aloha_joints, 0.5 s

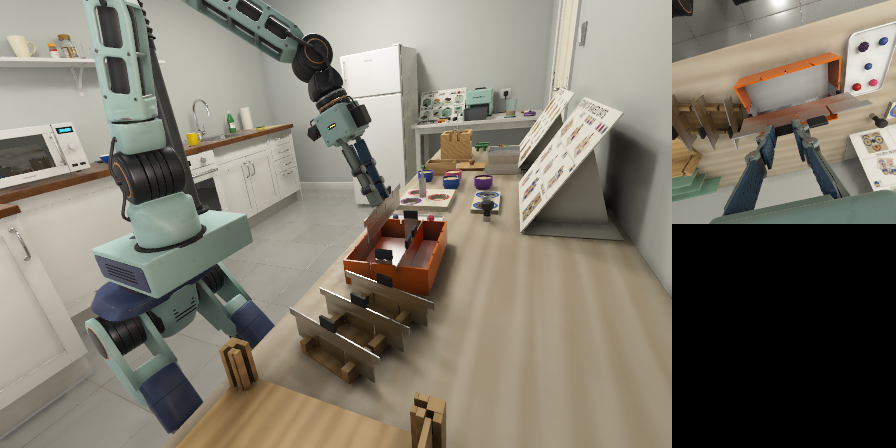R joints 11 7 48 123 -28 36 50, 439 211 171, 38 4 -93, -9 100 0, 29. Torso joints 267. Base. Camera 716 -364 366, -52 77 -37, 85 51 -13
[0.198, 0.128, 0.830, 2.139, -0.492, 0.629, 0.880, 0.21, 0.267, 0.000, 0.000, 0.000]

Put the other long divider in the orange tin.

[0.172, 0.182, 0.784, 2.200, -0.571, 0.515, 0.956, 0.13, 0.267, 0.000, 0.000, 0.000]
